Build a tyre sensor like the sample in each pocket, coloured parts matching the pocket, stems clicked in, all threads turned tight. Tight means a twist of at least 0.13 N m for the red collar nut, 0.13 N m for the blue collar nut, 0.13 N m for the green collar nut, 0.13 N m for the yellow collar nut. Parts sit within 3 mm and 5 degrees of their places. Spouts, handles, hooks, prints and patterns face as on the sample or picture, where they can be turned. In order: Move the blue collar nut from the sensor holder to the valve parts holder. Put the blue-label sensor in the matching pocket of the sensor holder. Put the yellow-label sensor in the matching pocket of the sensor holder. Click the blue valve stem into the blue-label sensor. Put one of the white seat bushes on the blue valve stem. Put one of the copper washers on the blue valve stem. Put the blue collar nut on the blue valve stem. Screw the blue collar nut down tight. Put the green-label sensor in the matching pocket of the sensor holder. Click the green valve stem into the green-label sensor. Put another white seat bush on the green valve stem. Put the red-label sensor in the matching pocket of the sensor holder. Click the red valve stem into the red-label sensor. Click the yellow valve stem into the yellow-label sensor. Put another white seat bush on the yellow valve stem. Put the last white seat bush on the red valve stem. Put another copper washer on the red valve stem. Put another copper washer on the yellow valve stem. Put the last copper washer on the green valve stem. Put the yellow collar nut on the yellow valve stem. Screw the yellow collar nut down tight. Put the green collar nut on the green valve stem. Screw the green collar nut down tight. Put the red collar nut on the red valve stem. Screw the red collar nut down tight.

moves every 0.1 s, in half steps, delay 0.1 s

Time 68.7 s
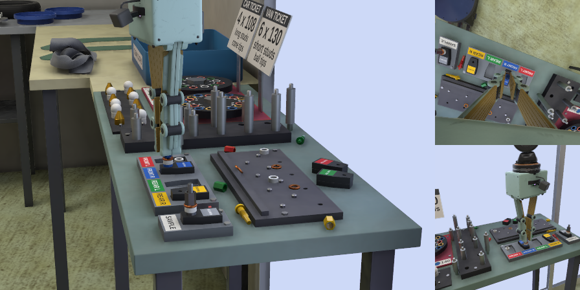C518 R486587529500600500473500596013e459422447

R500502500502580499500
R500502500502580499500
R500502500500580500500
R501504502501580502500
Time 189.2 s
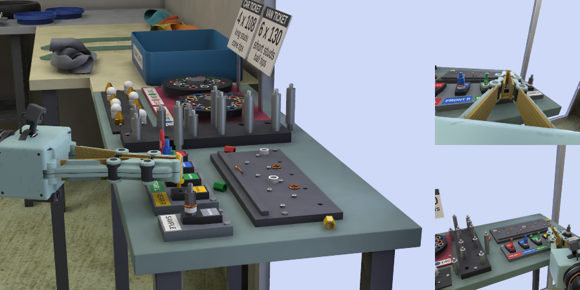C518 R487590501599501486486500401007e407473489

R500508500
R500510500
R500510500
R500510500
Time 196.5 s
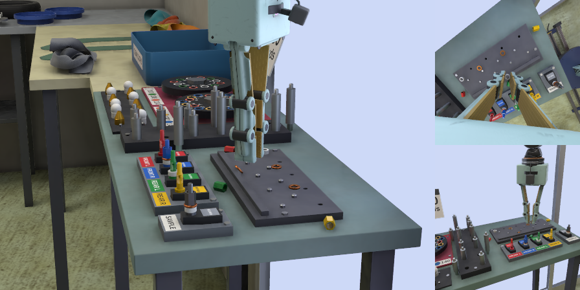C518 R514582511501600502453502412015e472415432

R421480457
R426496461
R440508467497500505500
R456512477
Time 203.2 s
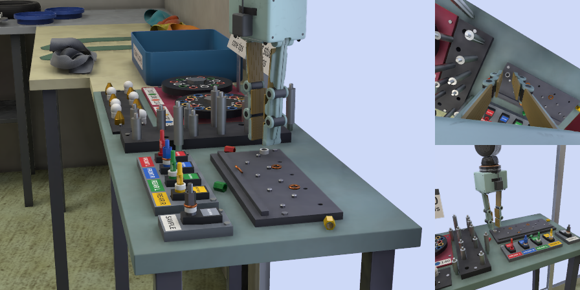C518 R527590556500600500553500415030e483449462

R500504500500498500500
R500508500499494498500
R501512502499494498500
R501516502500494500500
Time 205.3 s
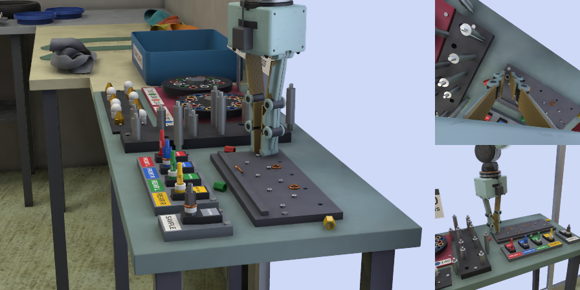C518 R527596556500600500558500418015e483451464

R472466492500502500500
R454454487
R433444481
R414446477498502501500
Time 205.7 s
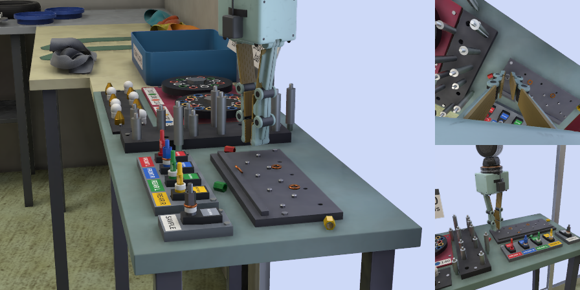C518 R520588554501600501557500418015e476441459

R404452475498504501500
R401460472497504503500
R403478473
R410494475497502503500
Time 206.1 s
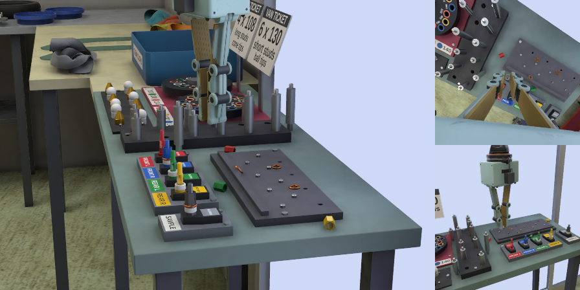C518 R498578548502600502555500416015e463429452

R428508481497504503500
R446512483
R468514493
R486508496
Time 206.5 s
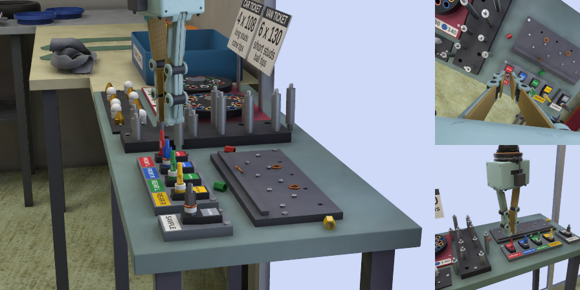C518 R484579544501600500553500415015e456426451

R496504498
hold
hold
hold
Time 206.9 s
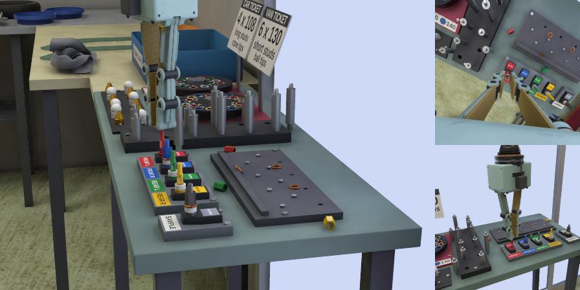C518 R483580544500600500553500415015e456426451

hold
R501502502
R501506502
R500510503
R498512501
R500510500
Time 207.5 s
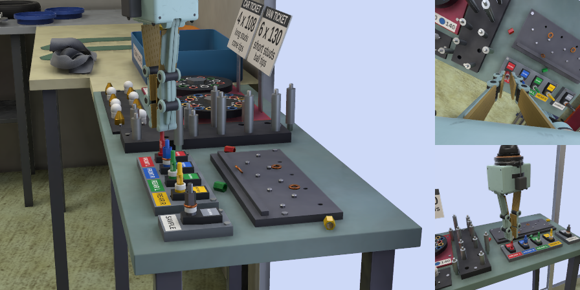C518 R483582544500600500553500415015e457427453

R502510499
R500510500
R500512500
R500510500
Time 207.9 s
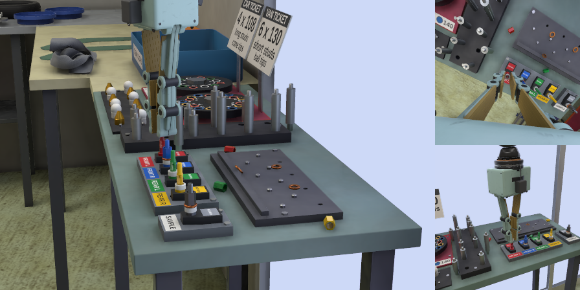C518 R483584544500600500553500415015e457428454

R500510500
R500510500
R500510500
R500510500
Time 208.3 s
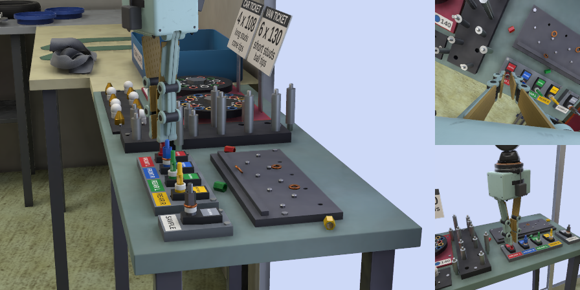C518 R483586544500600500553500415015e457429454

R500510500
R500510500
R500510500
R500510500
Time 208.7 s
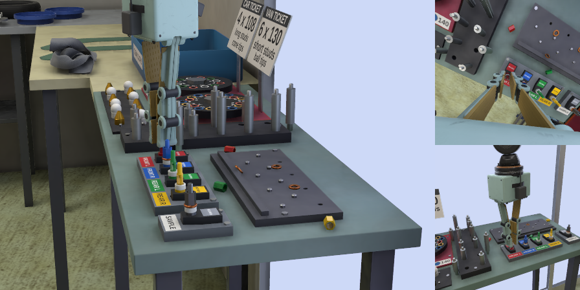C518 R483588544500600500553500415015e457430455

R500510500
R500512500
R500512500
R500508500
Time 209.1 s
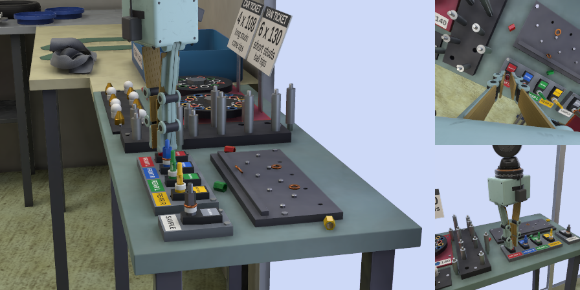C518 R483591544500600500553500415015e458431456

hold
R500500500500500500512
hold
hold
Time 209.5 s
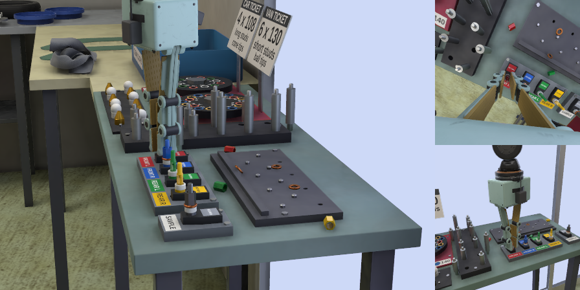C518 R483592544500600500553500415015e458431456

hold
hold
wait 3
R500492500
R500480500
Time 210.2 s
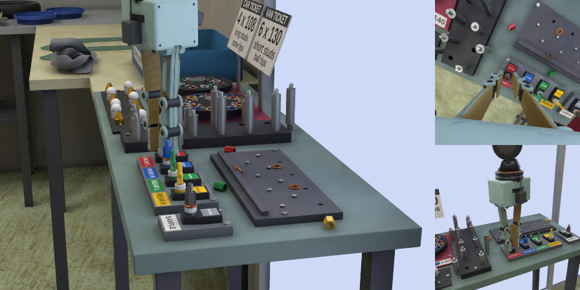C518 R483591544500600500553500415027e458431456

R502466499
R504456499499502498500
R514448498499506493500
R527446495498512486500
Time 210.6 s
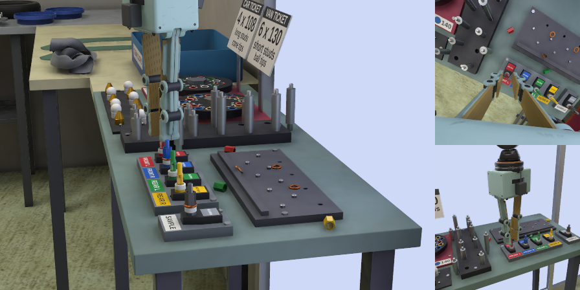C518 R484582544503600500551499414027e456427452

R549452492497520479500
R566464491497528469504
R577480489500534460500
R583496489503534455500
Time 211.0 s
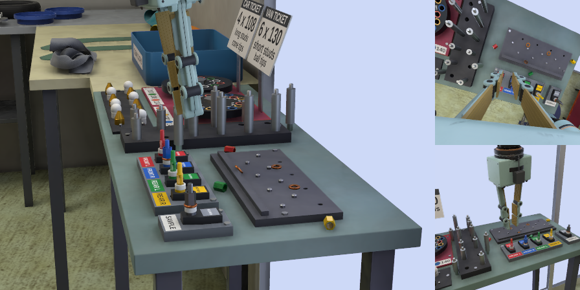C518 R498573541523597497532490406031e454424450

R586514486505534454500
R585528488508534454500
R580536489509530452500
R577542489510528454500
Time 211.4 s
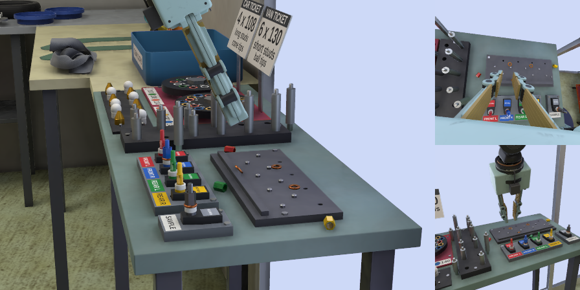C518 R514577539547588493507489401031e453428454

R569546491511524458500
R559548491511518464500
R539540496509510474500
R521526497505504485500
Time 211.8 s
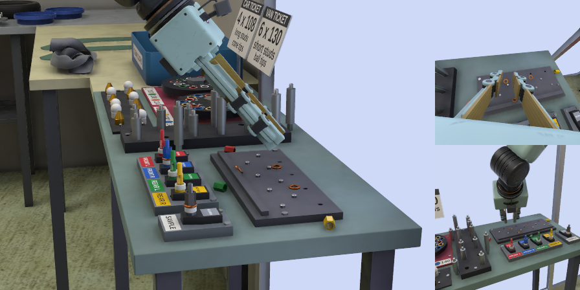C518 R529588537568573490487498401031e454440466

R509514498502502493500
R502508499
hold
hold
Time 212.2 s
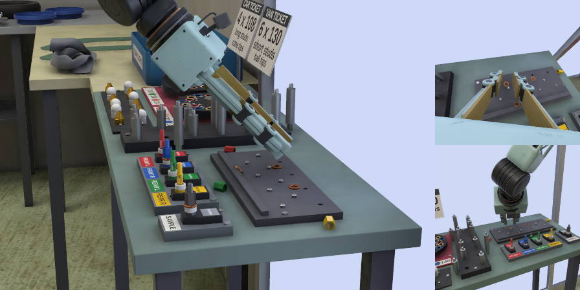C518 R530590536570571490486500401031e454442467

hold
hold
R500504500
R500508500
R500514500
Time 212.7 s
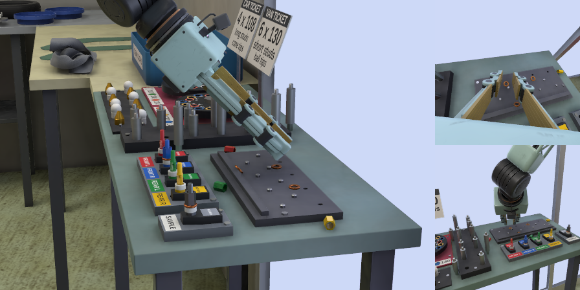C518 R530590536570571490486500401031e454443468

R500518500500500497500
R500520500
R500518500
R500514500
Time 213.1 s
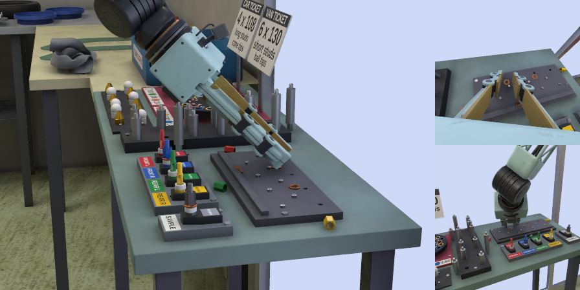C518 R530594536571570490486500401031e454446470

R500510500
hold
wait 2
R500508500500500503490
R500508500500500503490
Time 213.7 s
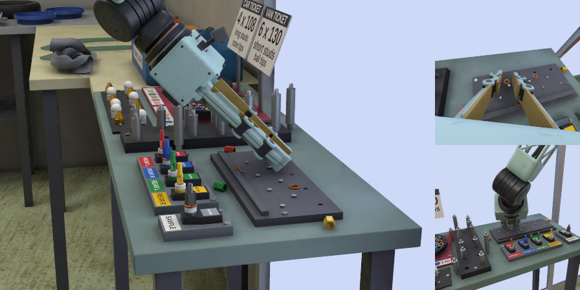C518 R530595536571570490486500401031e454446470

R500508500501500502490
hold
R500506500500500500493
hold
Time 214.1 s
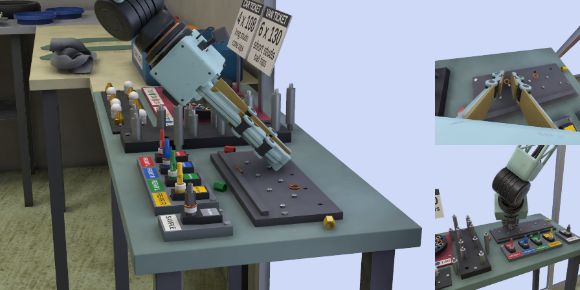C518 R530595536571570490486500401021e454446470

hold
hold
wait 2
R502498499
R500488497
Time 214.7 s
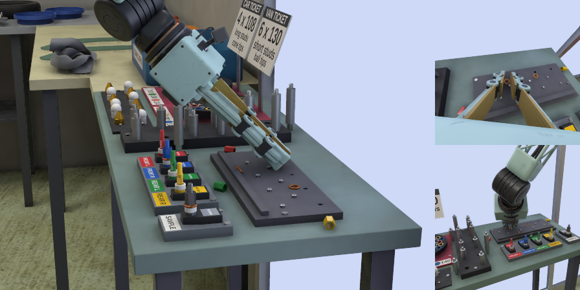C518 R530595537571570490486500401017e454446470

R499468498
R496452501
R481444503
R464444505
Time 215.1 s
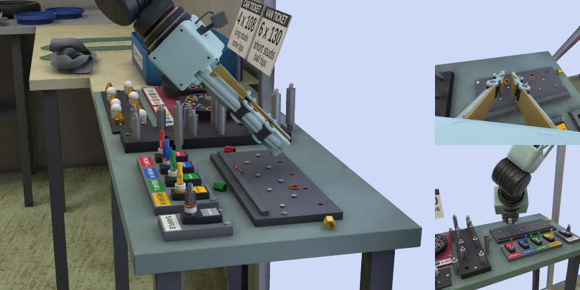C518 R529587536570570490486500401017e453442467

R437448510
R412458515
R394476518
R385490517
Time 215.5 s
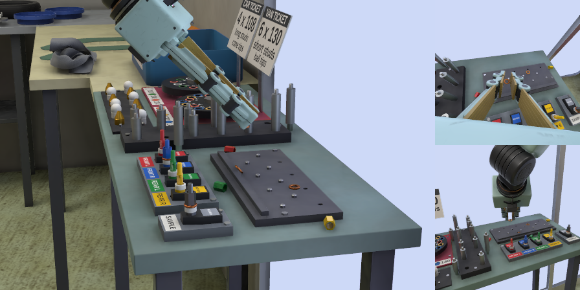C518 R513577539570571491487501401017e444435463

R384502519
R391506518499500498500
R411512516
R433514511
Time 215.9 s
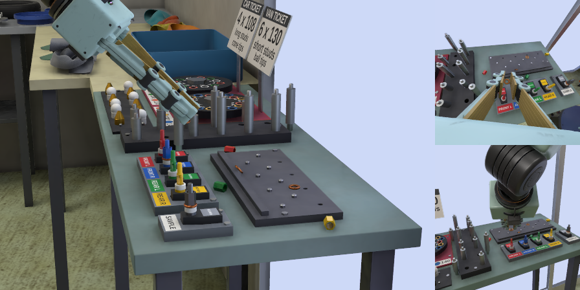C518 R489577543571570491487500401017e429436465

R461514507
R483510502
R496506501
hold
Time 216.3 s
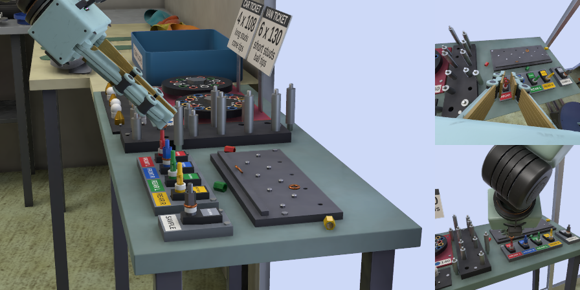C518 R481579544571570490487500401017e423438467

hold
hold
hold
R500502500
R502506499
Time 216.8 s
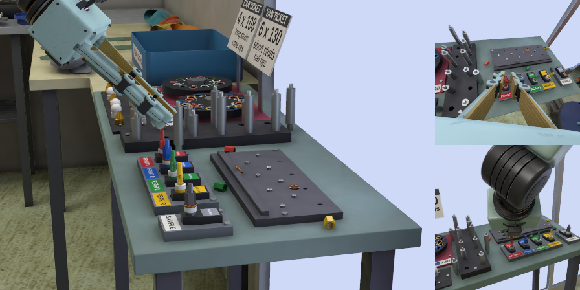C518 R481579544571570490487500401017e423438467

R502510499
R500512500
R500512500
R500512500
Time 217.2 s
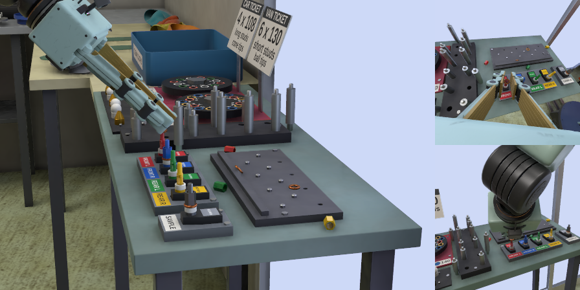C518 R482582544571570490487500401017e423440468

R500510500
R500510500
R500510500
R500510500
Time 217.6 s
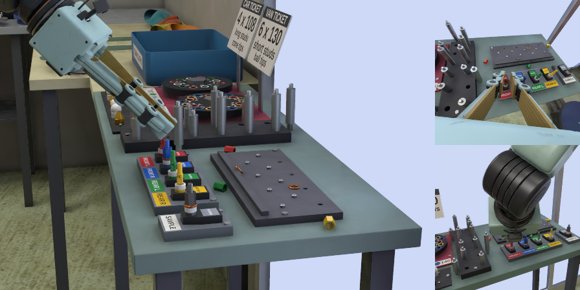C518 R482584544571570490487500401017e423441469

R500510500
R500512500
R500512500
R500512500
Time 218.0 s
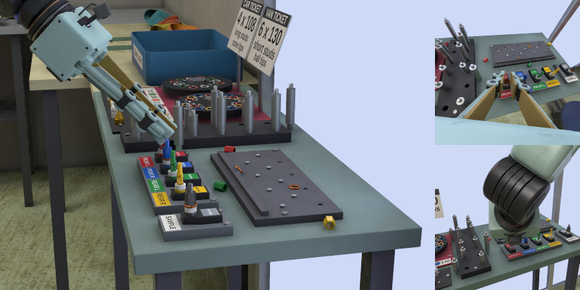C518 R482587544571570490487500401017e423442470

R500510500
R500510500
R500508500
hold
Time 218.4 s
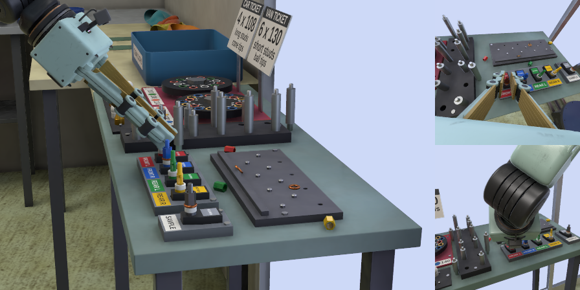C518 R482589544571570490487500401017e423443471

R500502500500500500512
hold
hold
hold
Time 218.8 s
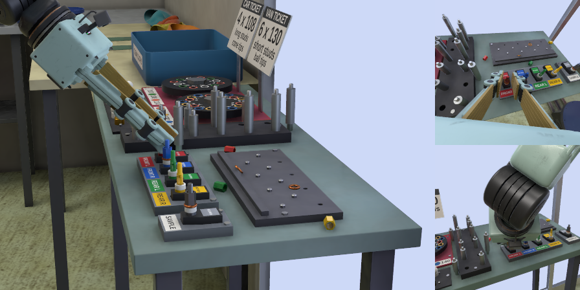C518 R482589544571570490487500401029e423444471

hold
hold
R500492500
R500482500
R503472497
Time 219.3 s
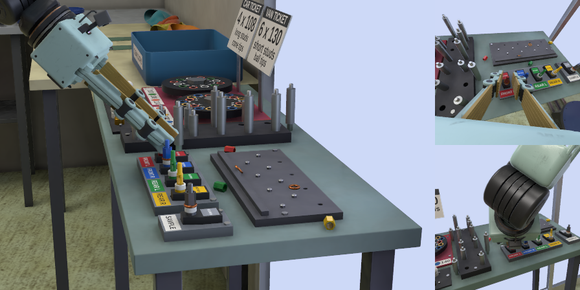C518 R482588544571570490487500401029e423443471

R508466493501502502500
R524466485
R543470476498504501500
R566482464498508501500
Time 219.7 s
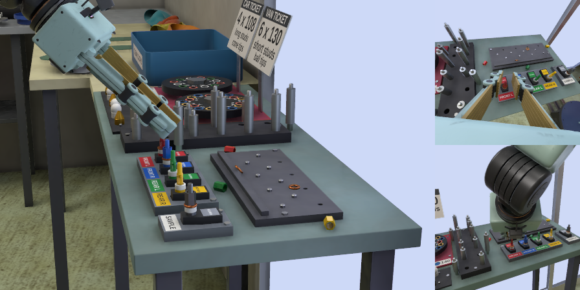C518 R484581542571570490486501401029e425438467

R583492452500510500500
R592496444500508500500
R593502443500508500500
R596508443499510498500
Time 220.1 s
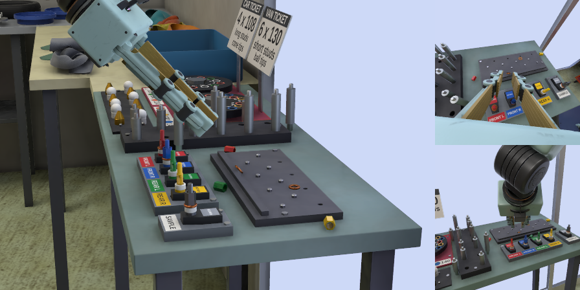C518 R504579531569571486480500402029e439433461

R596516443499510498500
R592524444500510500500
R587530448500508500500
R570534458499506498500
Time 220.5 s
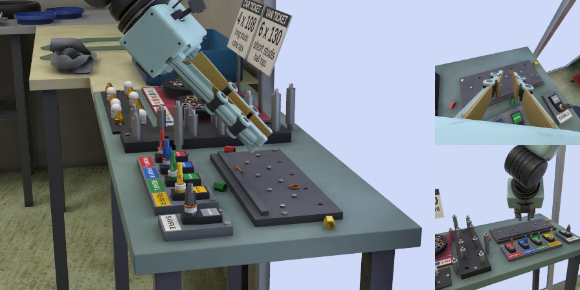C518 R525583518567571481472500404029e453433459

R552530468499506498500
R530522482
R515516493
R502508499500500497500
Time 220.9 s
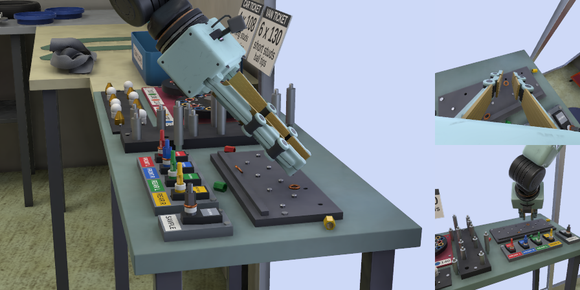C518 R535589512567571478469500405029e459436461

R500502500
hold
hold
hold
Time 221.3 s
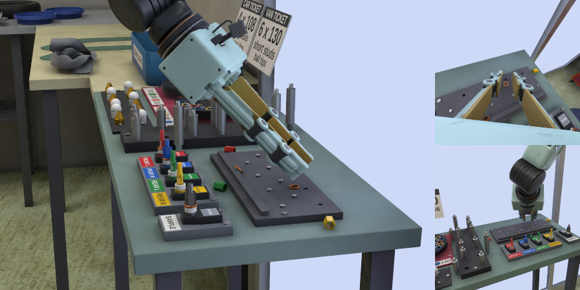C518 R535590512567570478469500405029e459437461

R500502500
R500508500
R501514502
R501518502
R500518500
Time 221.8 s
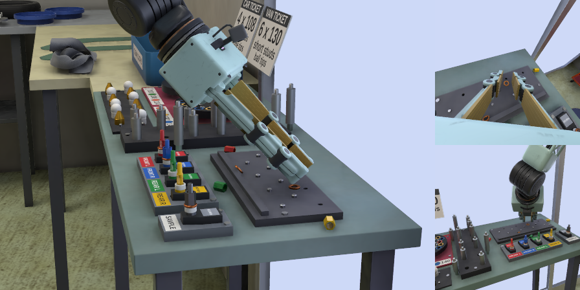C518 R535592512568570478469500405029e459438462

R500518500
R500514500
R500510500
hold
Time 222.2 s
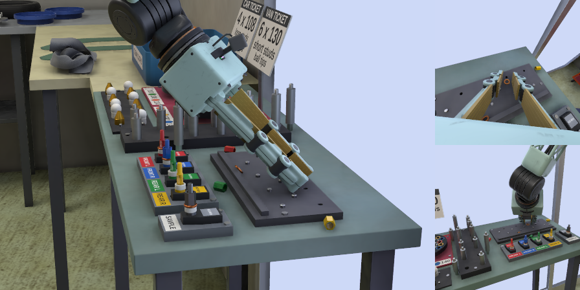C518 R535595512568570478469500405029e459440464

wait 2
R500508500501500502490
R500508500501500502490
R500508500500500503490
R501506502501500502491
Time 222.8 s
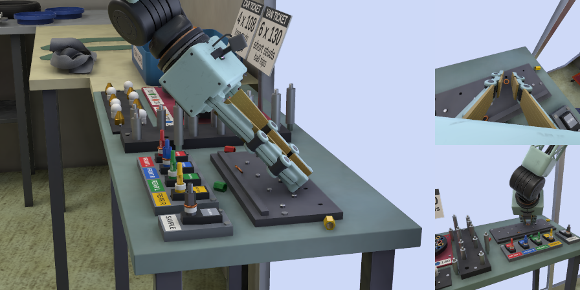C518 R535595512567571478469499405019e459440464

R500506500
hold
hold
hold
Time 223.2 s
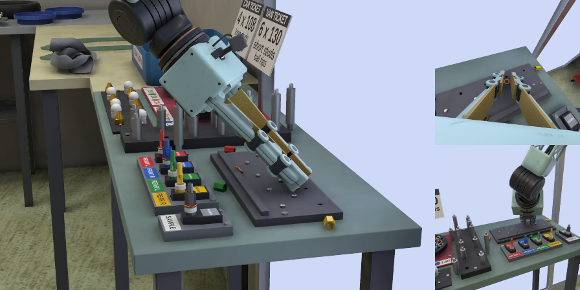C518 R535595512567570478469500405019e459440464

hold
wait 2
R497498500
R490486498500498500500
R474468494500496500500
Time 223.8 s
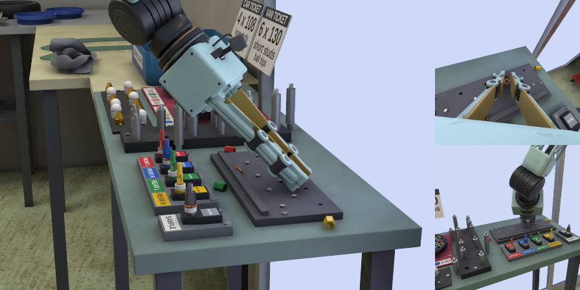C518 R535595512567571478469500405017e459439463

R454452487501494502500
R433444481501492502500
R417442477498492501500
R405450476497492500500
